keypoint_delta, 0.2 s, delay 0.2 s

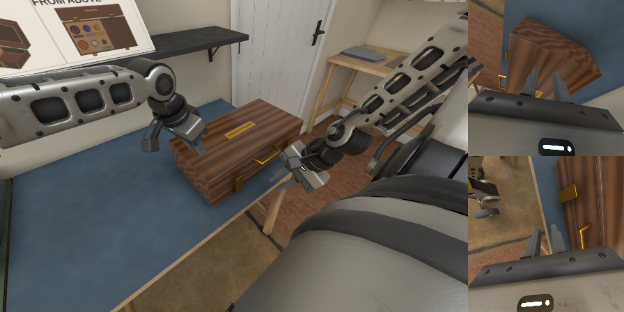R 119 402 298, -47 87 14, -58 -42 70, 21. L -99 324 354, 19 95 24, -80 0 61, 29. Base. Head -40 45. Camera 498, 0 71 71, 100 0 0

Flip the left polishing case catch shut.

R559488527522511484499499512 L471457453490501510512501487 B500500500
